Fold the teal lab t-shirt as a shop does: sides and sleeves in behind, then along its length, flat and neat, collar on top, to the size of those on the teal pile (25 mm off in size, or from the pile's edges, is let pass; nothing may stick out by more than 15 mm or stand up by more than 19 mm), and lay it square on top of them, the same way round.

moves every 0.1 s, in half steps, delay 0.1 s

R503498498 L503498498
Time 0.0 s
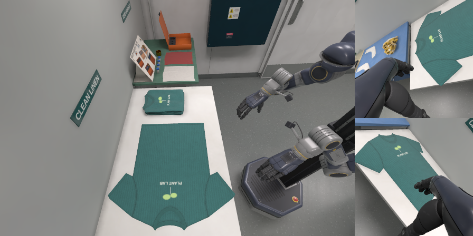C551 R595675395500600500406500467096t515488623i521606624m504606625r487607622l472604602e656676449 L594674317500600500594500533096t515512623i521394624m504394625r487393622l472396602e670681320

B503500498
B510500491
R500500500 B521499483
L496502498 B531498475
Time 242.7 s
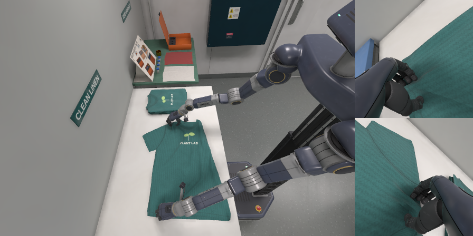C551 R483752438498600500400498501031t516528622i521572625m504577624r488576622l473578609e585679435 L474752290497600500600503499032t516472622i520428624m504423624r487423621l473421609e572676307

Rt500498501i500497500r500492500l500493500 Lt500501501m500505500r500508500l500508500
Rt500495502i500499501l500494500 L507502500t500505502m500503501r500507500l500506500
Ri500500501m500498501 Li500500501l500504500
Rt500494502i500502501m500501501r499501500l500501500 Lt499507502i500498501m500499501r500499500l500499500
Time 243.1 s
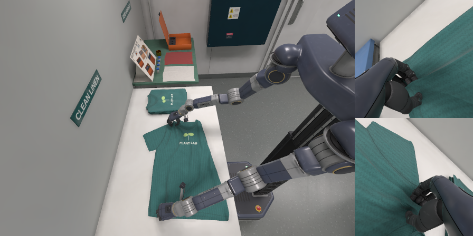C551 R483752437497600500400497501026t516530622i521569625m504572624r488568622l473570610e585679434 L474752290497600500600503499025t516469623i521431624m504429625r487432621l473430609e572676307

Rt499490502i500506501m500504501r499507500l500507500 Lt499511501i500494501m500496500r500493500l500493500
Rt499487501i500508500m500506500r500510500l500510500 Lt499513501i500492500m500494500r500490500l500491500
Rt499487501i500508500 Lt499513501i500492500m500494500r500492500l500492500
Rt500488501 Lt500511501
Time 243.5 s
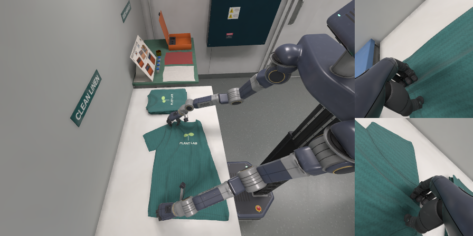C551 R483751438497600500400497501039t515522624i521575626m504576625r487576622l473578610e585679435 L473751290497600500600503499038t515478623i521425625m504424625r487425622l473423609e572676307

Rt500491501i500502500 Lt500509501m500499500l500498500
Rt500492500 Lt500508500
Rt500499500r500498500l500498500 Lt500502500r500502500l500502500
Rt500507500i500497500m500499500r500495500l500495500 Lt500493500i500503500m500501500r500505500l500505500
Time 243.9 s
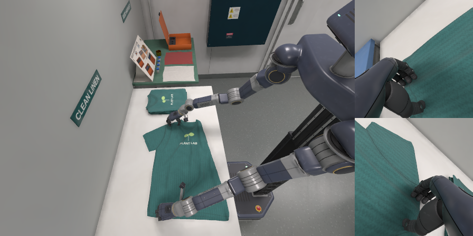C551 R483751438497600500400497501049t515514624i521578625m504578625r488578622l473580610e585679435 L473751290497600500600503499049t515485624i521422625m504422625r487422622l473420609e572676307

Rt501515498i500494499m500497499 Lt501484499i500506500m500503500
Rt502523496i500490498m500495499 Lt502477496i500510499m500505499
Rt502524494i500489498m500494499r500498500l500498500 Lt502474494i500512498m500507499r500502500l500502500
Rt501515497m500494500r500496500l500497500 Lt501485496m500507499r500504500l500504500
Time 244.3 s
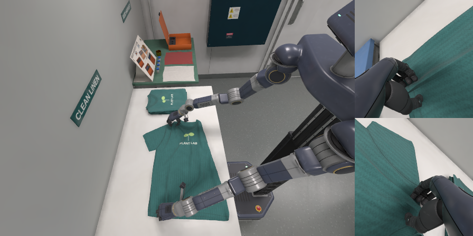C551 R484752438498600500400498501027t516531622i521571624m504574624r488573622l473575610e585679435 L474752290497600500600503499026t516469622i521429625m504426625r487427622l473425609e572676307

Rt500503500i500496500r500495500l500495500 Lt500497500i500504500r500505500l500505500
Rt499495503i500499501r500494500l500494500 Lt499506503r500506500l500506500
Rt499493503i500501501m500499501r500495500l500495500 Lt499508503i500499501m500501501r500505500l500505500
Rt499494502m500499501r500496500l500496500 Lt499507503r500504500l500504500
